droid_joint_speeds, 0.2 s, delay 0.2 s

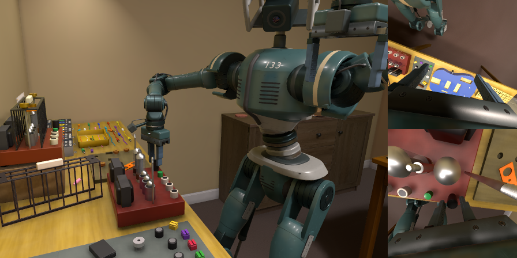R joints 70 61 -86 124 -106 84 51, 358 -234 75, 0 0 -100, 20 -98 0, 34. L joints 23 126 11 122 -42 99 -148, 252 332 408, 0 0 -100, 0 100 0, 110. Torso joints 415. Base. Camera 767 612 437, -54 -80 -25, -83 56 2

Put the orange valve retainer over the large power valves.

[0.11, 0.05, 0.10, 0.07, 0.16, 0.13, -0.01, 0.69, 0.01, 0.00, 0.00, 0.00, 0.00, 0.00, 0.00, 0.00, 0.000, 0.000, 0.000, 0.00]
